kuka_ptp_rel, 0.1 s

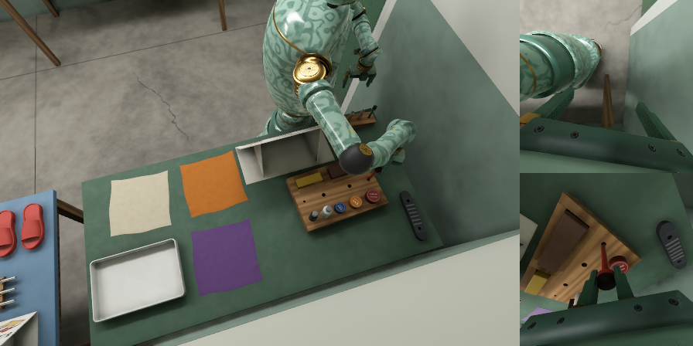R joints 106 56 -122 118 -135 99 -57, 401 -333 943, 0 -31 -95, 100 2 -1, 26. L joints 26 40 -61 135 86 -132 53, 255 154 847, 0 0 -100, 93 36 0, 110. Torso joints 361. Base. Camera 106 -910 2000, -12 37 -92, 95 31 0

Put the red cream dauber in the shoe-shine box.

R: PTP_REL {A1 -0.47, A2 -0.15, A3 -0.01, A4 -0.34, A5 -0.15, A6 -0.38, A7 0.18}
R: GRIP(18.9)
